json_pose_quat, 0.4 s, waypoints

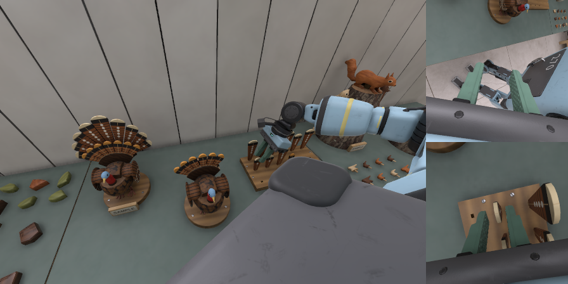R 368 -487 107, 17 37 -91, 91 -42 0, 26. L 328 257 410, 0 -70 -71, -72 -49 48, 37. Base. Head -40 42. Camera 146 -54 582, 57 -48 -66, -64 -77 0
{"right": {"position": [0.368, -0.487, 0.107], "rotation": [0.112, -0.824, -0.527, -0.176], "gripper": 0.026}, "left": {"position": [0.328, 0.257, 0.410], "rotation": [0.349, 0.851, -0.363, 0.151], "gripper": 0.037}, "base": [0.000, 0.000, 0.000], "head": [-0.697, 0.725]}

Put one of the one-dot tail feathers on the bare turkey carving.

{"right": {"position": [0.370, -0.482, 0.096], "rotation": [0.111, -0.824, -0.527, -0.175]}, "left": {"position": [0.329, 0.257, 0.410]}}
